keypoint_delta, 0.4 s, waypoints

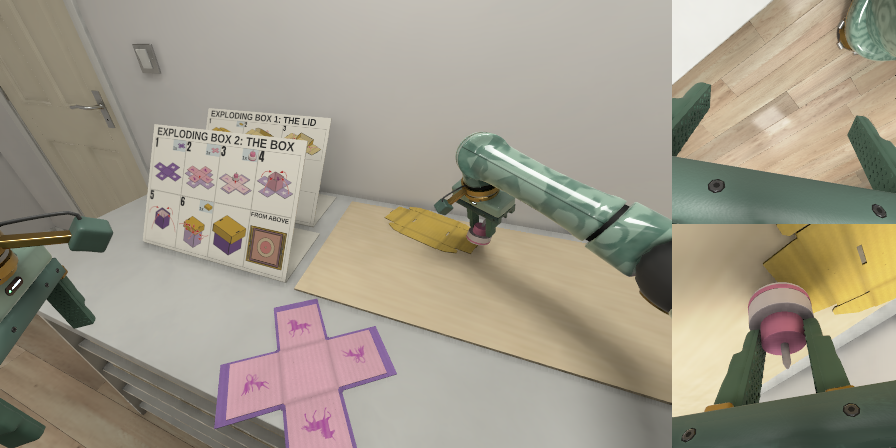R 340 339 491, 40 89 22, -47 -1 88, 32. L -288 267 138, 0 100 -1, 35 0 -93, 110. Base. Camera 418, 0 56 83, 100 0 0

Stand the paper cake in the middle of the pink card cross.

R386495404490504519481504503 L500500500500500500500499500 B500500500
